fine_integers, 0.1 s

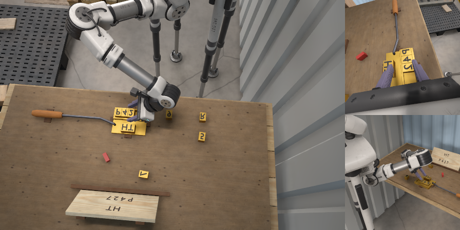R 648 18 864, 30 -62 -73, -90 -43 0, 50. Base. Camera 923 332 1878, -31 -15 -94, -44 90 0
64783,1803,86433,22004,-13894,8760,4996,0,0,0

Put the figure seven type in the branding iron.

67699,4180,87524,23951,-11607,9429,5397,3,2,0
